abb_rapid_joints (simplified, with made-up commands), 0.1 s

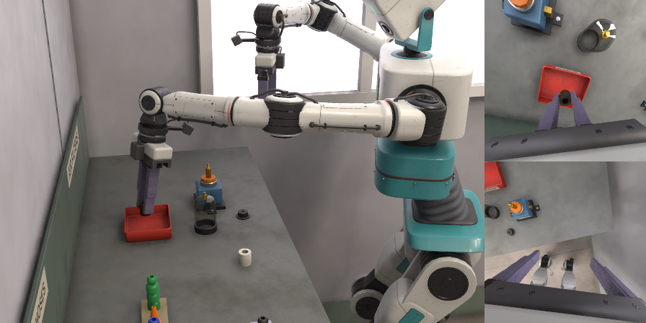R joints 114 17 -92 88 -67 96 -109, 439 -40 199, 0 0 -100, 0 -100 0, 128. L joints 96 22 -100 35 -89 84 57, 674 326 65, 13 12 -98, -69 72 0, 27. Torso joints 328. Camera 176 1584 748, 19 -90 -39, -98 -20 -1
T_ROB_R: MoveAbsJ [114.4,17.5,-91.7,87.6,-66.9,96.4,-108.9], v10, fine, tool0;
T_ROB_R: g_MoveTo 128.0;
T_ROB_L: MoveAbsJ [95.8,22.2,-100.4,35.1,-88.8,84.0,56.7], v10, fine, tool0;
T_ROB_L: g_MoveTo 27.0;
Set_torso [327.9];

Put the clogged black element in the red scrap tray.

T_ROB_L: MoveAbsJ [95.8,22.4,-100.4,35.6,-88.8,84.0,57.1], v20, fine, tool0;
T_ROB_L: g_MoveTo 22.9;
